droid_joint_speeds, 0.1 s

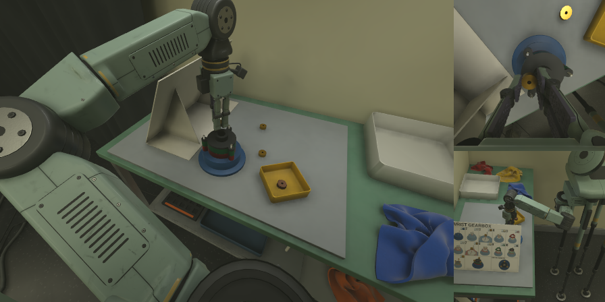R joints -80 114 72 100 63 102 16, 643 186 152, 1 0 -100, -68 -73 -1, 24. Torso joints 578. Base. Head 18 45. Camera 233 25 460, 67 22 -71, 31 -95 0

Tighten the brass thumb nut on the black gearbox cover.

[-0.42, -0.09, -0.13, 0.24, 0.02, -0.01, -0.38, 0.88, -0.006, 0.000, 0.000, 0.00, 0.00, 0.00]
